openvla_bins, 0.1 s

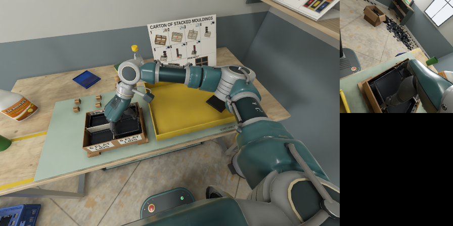R -183 47 530, 0 56 83, -71 58 -39, 56, tips 14 -3 124, 19 92 126, 6 43 75, -10 40 66, -21 39 60. Base. Camera 578, 0 -56 -83

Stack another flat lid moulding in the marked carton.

128 130 130 128 128 128 188 128 128 128 128 128 128 128 128 128 128 128 128 128 128 128 128 128 128
